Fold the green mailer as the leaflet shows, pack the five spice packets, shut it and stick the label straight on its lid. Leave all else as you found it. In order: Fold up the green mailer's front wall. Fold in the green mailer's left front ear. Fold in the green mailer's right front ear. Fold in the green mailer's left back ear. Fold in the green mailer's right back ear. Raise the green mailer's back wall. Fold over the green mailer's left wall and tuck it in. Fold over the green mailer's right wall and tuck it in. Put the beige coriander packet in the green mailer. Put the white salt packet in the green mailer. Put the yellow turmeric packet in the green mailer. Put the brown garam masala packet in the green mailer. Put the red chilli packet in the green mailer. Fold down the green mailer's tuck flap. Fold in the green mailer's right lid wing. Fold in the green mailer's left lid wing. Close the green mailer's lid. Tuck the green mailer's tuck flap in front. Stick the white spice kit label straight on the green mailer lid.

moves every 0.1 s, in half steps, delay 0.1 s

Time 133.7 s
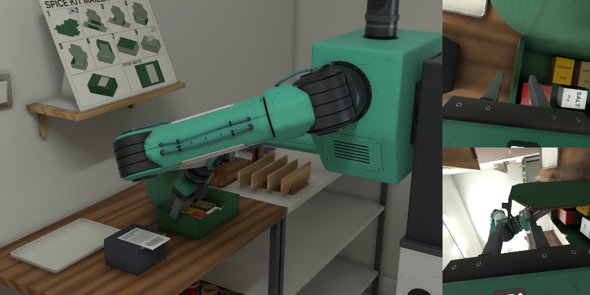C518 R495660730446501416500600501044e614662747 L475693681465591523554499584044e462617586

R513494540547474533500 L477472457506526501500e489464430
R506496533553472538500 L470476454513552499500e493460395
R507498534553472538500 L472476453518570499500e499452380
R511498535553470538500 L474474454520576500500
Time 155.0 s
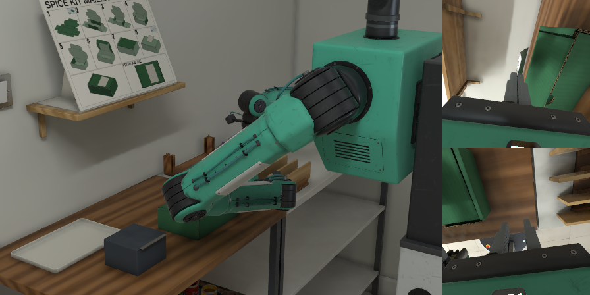C518 R528681733500600500553500585026e613631771 L501681702417510554509599494000e486650607

R396498473 L498528499
R399498472 L499526497
R404498465502502501500 L502524496
R409500459 L503520497
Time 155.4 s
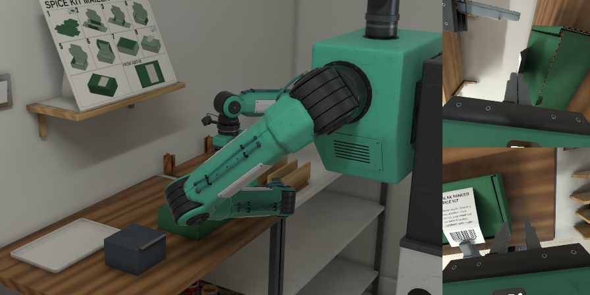C518 R505682727501600500554500584026e588634762 L501688702417510554509599495000e489653607

R415500449 L503514499
R422508438 L501512498
R440532446e438508452
R459556463e461514459
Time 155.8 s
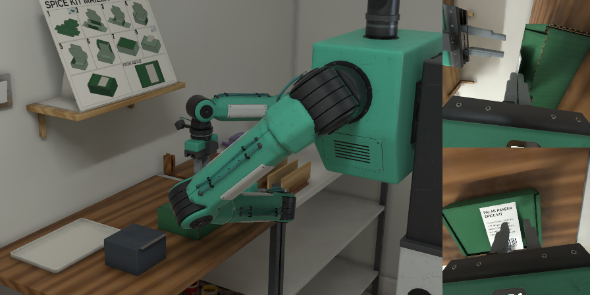C518 R487684716501600500554500584026e571635751 L501691702417510554509599495000e490655606

R480550481
R497534492
R504520500
R504514502
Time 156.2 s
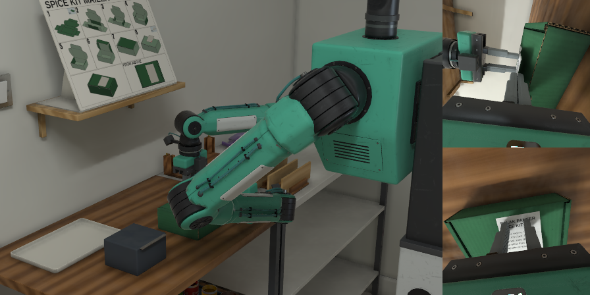C518 R482693712501600500554499584026e569638747 L501691702417510554509599495000e490654606

R502514501
hold
hold
L500500500
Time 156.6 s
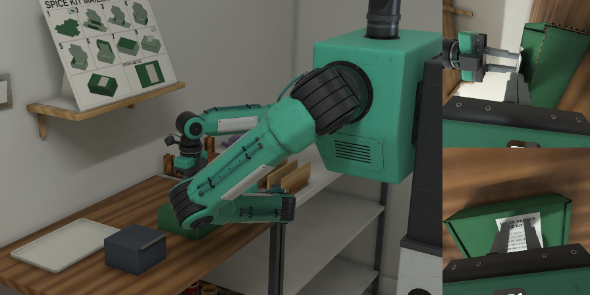C518 R482693712500600500554500584026e569638747 L501691702417510554509599494000e490654606

hold
hold
hold
L500498500500500500514
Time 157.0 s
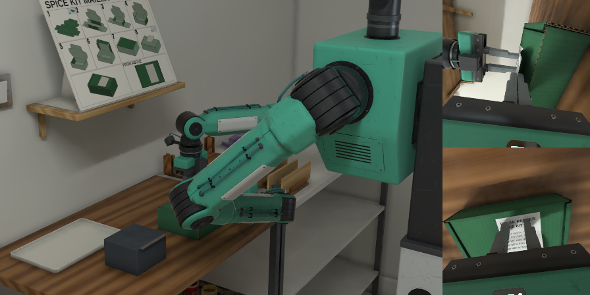C518 R482693712500600500554500584026e569638747 L501692702417510554509599494000e490655606

L500498500500500500509
hold
hold
L513498490
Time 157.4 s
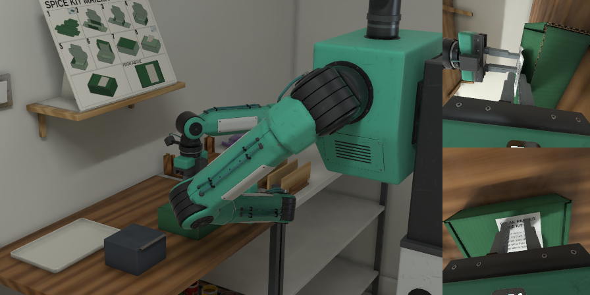C518 R482693712500600500554500584026e569638747 L501691702417510554508599494008e490654606

L548496468
R504508500 L561494444e522534464
R508494497 L524492428e509532428
R517486490501502498500 L482490420e493518405
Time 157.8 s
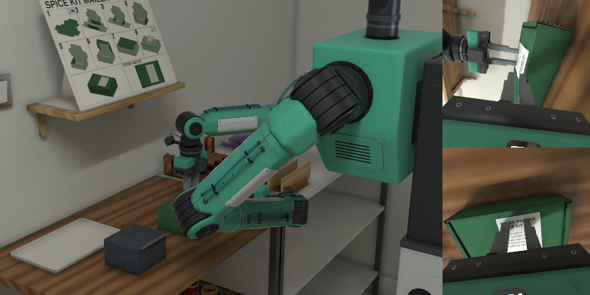C518 R483693712500600500554500584026e569638747 L510691694417511555509599494008e493659603

R531488478 L470488418
R539500475 L472490418502500501500
R525516487 L473490421
R508520497 L476492433e476476440
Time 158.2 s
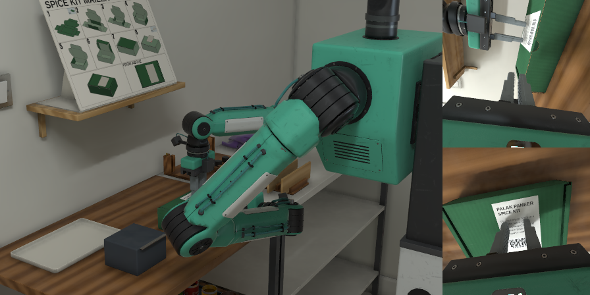C518 R489692708500600500555500584026e572639749 L504689676417511555509599494008e489659583

R500512500 L487496464
R503506499
R505492498
R515484491
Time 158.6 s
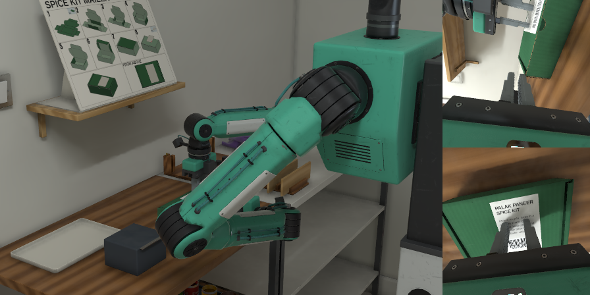C518 R489693708500600500555500584026e573640749 L501688669417511555509599495008e486656575

R531486478
R539500475
R523516486
R506522496
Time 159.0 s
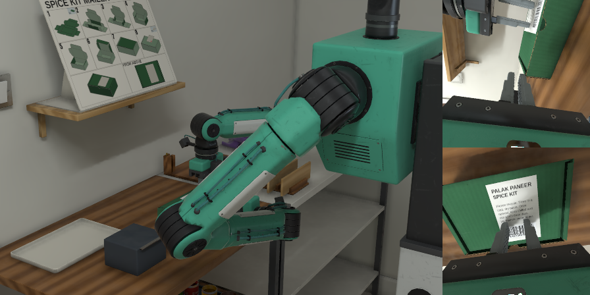C518 R495692704500600500555500584026e576641750 L501688669417510554509599495008e486656575

hold
R503504499
R505490498
R515482491
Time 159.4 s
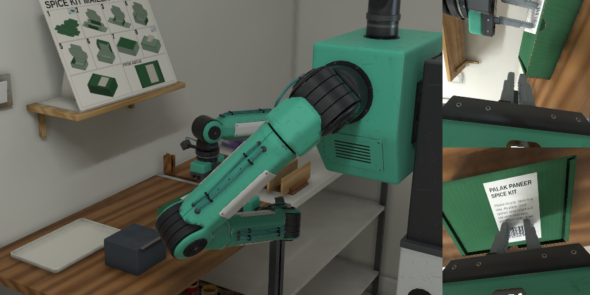C518 R495693704500600500555500584026e576642750 L501688669417510554509599495008e486656575

R533486479
R539502475
R524516484e510506502
R507520494
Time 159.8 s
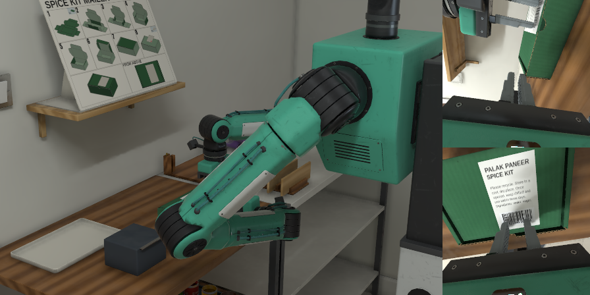C518 R501692700500600500555500584026e579644750 L501688669417510554509599495008e486656575

R500512500
hold
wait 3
L498500499
hold
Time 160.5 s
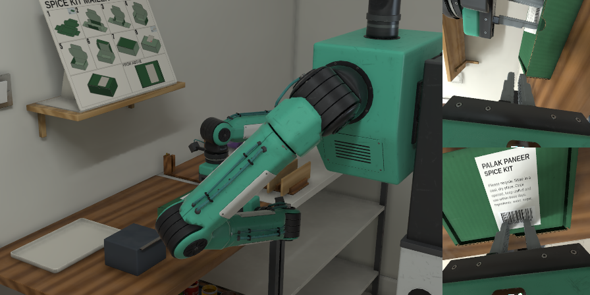C518 R501694700500600500555500584026e580644751 L501688669417510554509599495008e486656575

hold
hold
R508456508 L500498500500500500532
R519410521
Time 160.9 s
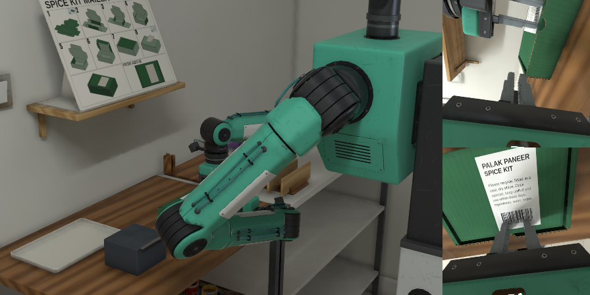C518 R502690701500600500555500584026e580643752 L501688669417510554509599495014e486656575

R541408546
R562434564
R548464546
hold
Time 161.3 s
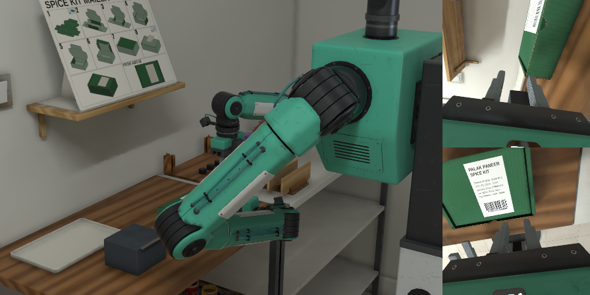C518 R511676711500600500555500584026e587637760 L501688669417510554509599495040e486656575

R500498500
hold
hold
hold
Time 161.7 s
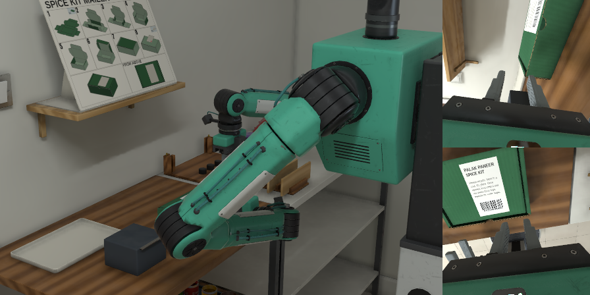C518 R511676712500600500555500584026e588637761 L500688669417511554509599495040e486656575

R504498502 L505498498
L505498498
hold
hold
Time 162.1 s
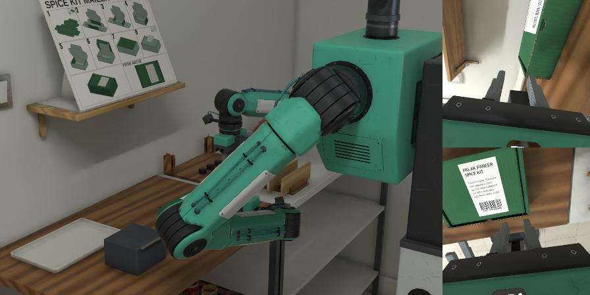C518 R511676712500600500555500584026e589636761 L501688669417510554509599495040e486656575

hold
hold
hold
hold
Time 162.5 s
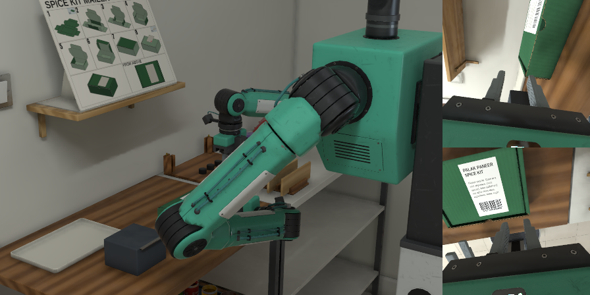C518 R511676712500600500555500584026e589636761 L501688669417510554509599495040e486656575

hold
hold
hold
hold
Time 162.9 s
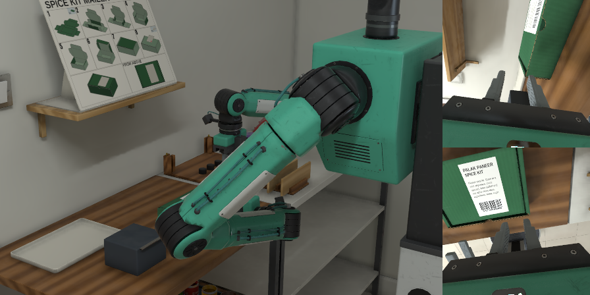C518 R511676712500600500555500584026e589636761 L501688669417510554509599495040e486656575

done
